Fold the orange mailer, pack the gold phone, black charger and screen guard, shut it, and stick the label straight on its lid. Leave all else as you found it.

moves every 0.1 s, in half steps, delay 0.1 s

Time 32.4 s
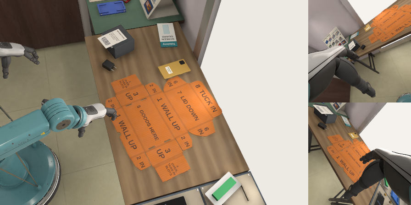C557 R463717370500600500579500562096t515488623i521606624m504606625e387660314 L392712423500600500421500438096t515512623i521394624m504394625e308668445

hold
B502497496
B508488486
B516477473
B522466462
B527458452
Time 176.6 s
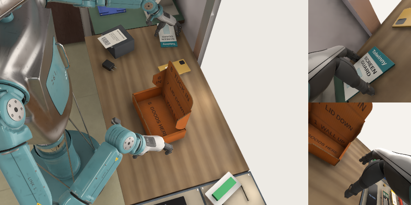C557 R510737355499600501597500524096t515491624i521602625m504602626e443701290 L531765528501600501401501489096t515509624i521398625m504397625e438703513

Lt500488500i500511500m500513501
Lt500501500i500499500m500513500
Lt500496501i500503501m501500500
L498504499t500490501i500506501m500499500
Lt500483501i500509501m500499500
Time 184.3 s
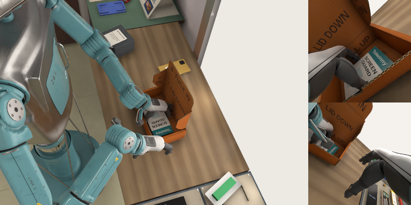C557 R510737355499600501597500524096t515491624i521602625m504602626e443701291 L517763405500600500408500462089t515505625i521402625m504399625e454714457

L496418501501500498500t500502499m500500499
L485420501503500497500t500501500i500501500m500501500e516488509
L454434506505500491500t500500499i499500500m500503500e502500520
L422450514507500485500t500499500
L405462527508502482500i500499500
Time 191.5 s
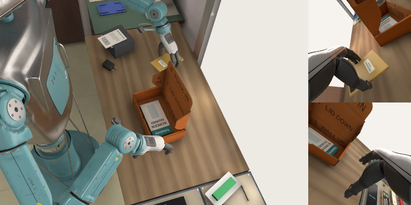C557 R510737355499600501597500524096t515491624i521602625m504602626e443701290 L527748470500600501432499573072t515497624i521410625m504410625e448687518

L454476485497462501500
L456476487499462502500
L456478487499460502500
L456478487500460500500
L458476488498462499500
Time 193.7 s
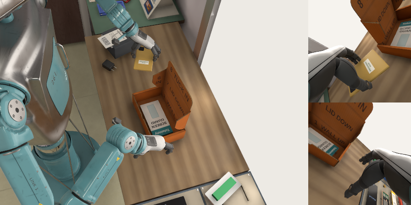C557 R511737355499600500597500526096t515491624i521602625m504602626e446701289 L502737463501600500400501509071t515497624i521410625m504410625e433688523

B508449557
Lt502477499i499515500 B508445562
B508446562
B507451556
L500498500499500502500 B506460546
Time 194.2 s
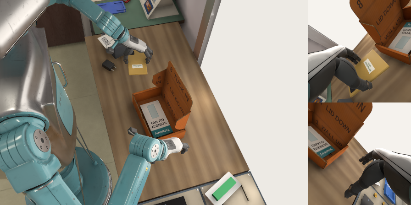C557 R524737353499600500590500544096t515491624i521602625m504602626e476701275 L495737458500600500401501490071t516497624i521410625m504410625e413688501

B504472532
B502487515
hold
hold
hold
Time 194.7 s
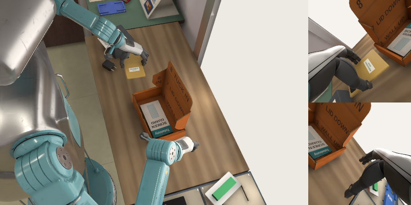C557 R533737354499600500584500555096t515491624i521602625m504602626e492701271 L491737453500600500403500477071t516497624i521410625m504410625e406688489

hold
L500498500
hold
hold
hold
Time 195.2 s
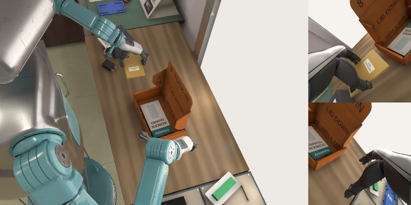C557 R533737354499600500584500555096t515491624i521602625m504602626e492701271 L491737454500600500403500477071t516497624i521410625m504410625e406688490

L482500458500496500500t500477499
L469504416500492500500
L474506393501490498500
L492504392501490496500
L514502395502490494500
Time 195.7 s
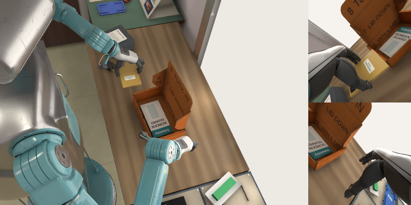C557 R533737354499600500584500555096t515491624i521602625m504602626e492701271 L486738440500600500404500473071t516497624i521410625m504410625e410695485

L531502399503490492500e585558421
L543504403503490492500e585546416
L549504409502492494500e578534416
L555510430501494498500e564520426
L563514451499496502500e555508442
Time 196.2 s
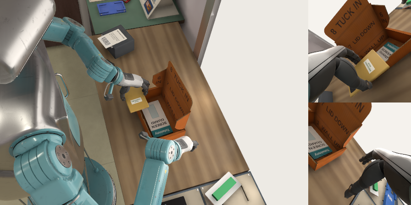C557 R533737354499600500584500555096t515491624i521602625m504602626e492701271 L495739414506600502407507464071t516497624i521410625m504410625e431710464

L566522471498498506500t501484497i500513498m500511499e544498458
L566524484496500505500t499510501i501496500m500504501e538494468
L554518490496500505500e527492477
L527510496m500498501e512496489
hold
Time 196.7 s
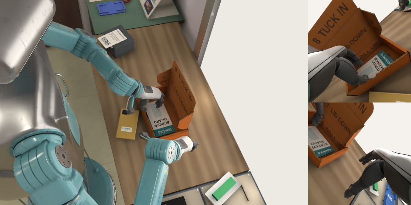C557 R533737354499600500584500555096t515491624i521602625m504602626e492701271 L511744406502600501408502462043t515480624i521423625m504421626e442710453

hold
hold
L500500500
hold
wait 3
L475496492500502500500t500503500i500498500m500498500
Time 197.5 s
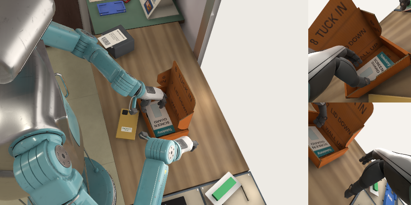C557 R533737354499600500584500555096t515491624i521602625m504602626e492701271 L512744405502600501407502462051t515486625i521420625m504420626e443709453

L451490482500506500500t500508500i500492500m500492500
L441490481499516502500t500513500i500487500m500487500
L444494484499528502500t500517499i500485500m500483499
L450498486499534502500t500513500i500488500
L454498487499534502500e478492535
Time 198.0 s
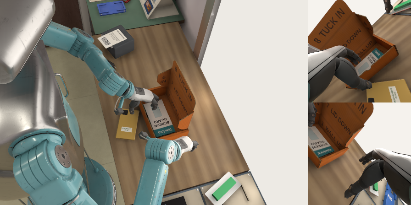C557 R533737354499600500584500555096t515491624i521602625m504602626e492701271 L501742402501600500404502473075t515498625i521408626m504408626e438711456

L456498487499534502500e480488534
L457500490499534502500e479490531
L459512491499532502500e476494528
L467526491499526502500e476496522
L483542494499516502500
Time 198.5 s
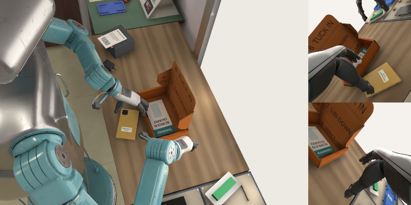C557 R533737354499600500584500555096t515491624i521602625m504602626e492701271 L489743399500600500400500504090t515506625i521401625m504401625e432709464

L496550499
L501536503
L501514503
L500502500
hold
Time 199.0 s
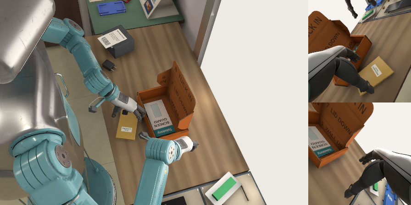C557 R533737354499600500584500555096t515491624i521602625m504602626e492701271 L487752398500600500401500511090t515506625i521401625m504401625e427710466

hold
hold
L502498501
L501498503
hold
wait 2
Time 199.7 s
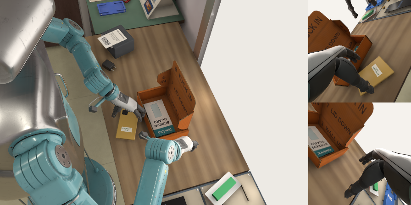C557 R533737354499600500584500555096t515491624i521602625m504602626e492701271 L487752399500600500401500511090t515506625i521401625m504401625e427710466

L502530501t500501500m500501501
L504556501t500497501i499503501m500503501
L502556501t500500499i500501500m500501501
L500542500t500499500i500501500
L500532500t500495501i500504501m500502500
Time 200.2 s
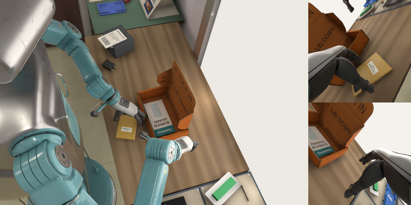C557 R533737354499600500584500555096t515491624i521602625m504602626e492701271 L488761399499600500401499511087t515504625i521403626m504403626e425712464

L500526500t500500499i500499500m500500499e498502499
L500514500t500498500i500501500
Lt500494501i500503500m500501500
Lt500502499i500499499m500497500
Lt500503499
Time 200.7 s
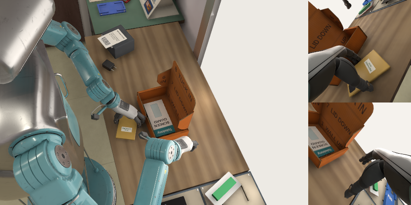C557 R533737354499600500584500555096t515491624i521602625m504602626e492701271 L488765399500600500401500511080t515500626i521405626m504404625e424713464

Lt500503499i500500499m500503501
Lt500495500i500507500m500510501
Lt500488500i500513500m500513500
Li500513500m500512500
Lt500501500i500501500m500499500
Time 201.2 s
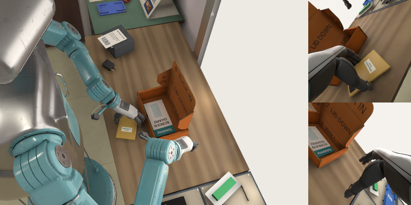C557 R533737354499600500584500555096t515491624i521602625m504602626e492701271 L488765399500600500401501511073t515499624i521411625m504410625e424713464

Lt500491501i500504500m500501500
Lt501481501i499510501m500504500
Lt501474500i499515500m500507500
hold
Lt501476499i500517499m500509499
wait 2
Lt502476499
hold
L497502501
L497492501
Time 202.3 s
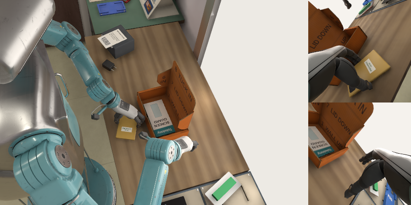C557 R533737354499600500584500555096t515491624i521602625m504602626e492701271 L488765399500600500401500511071t515497625i521411625m504411625e424713464

L498480499
L497458497
L493440496500498500500
L498432499500488500500t499506499i500496500m500503501
L505432497500476500500
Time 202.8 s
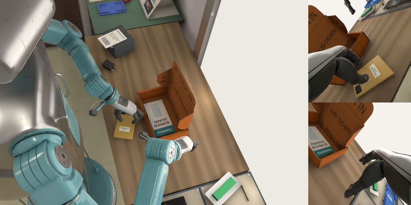C557 R533737354499600500584500555096t515491624i521602625m504602626e492701271 L487755398500600500400500509037t517475624i521427625m504419624e425712465

L511448499502474501500t499510500e530502478
hold
hold
L500500500500500500500
hold
